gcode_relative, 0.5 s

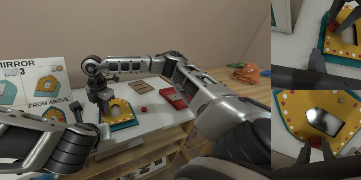R 442 -119 43, 0 0 -100, -91 -41 0, 27. L 374 -61 23, 64 -21 -74, -31 -95 0, 0. Base. Head -37 32. Camera 112 -53 341, 68 -51 -53, -60 -80 0

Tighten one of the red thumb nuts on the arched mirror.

T1 G91 G1 X0.2 Y0.3 Z-0.3 A0.1 B0.1 C-63.9 S0.2
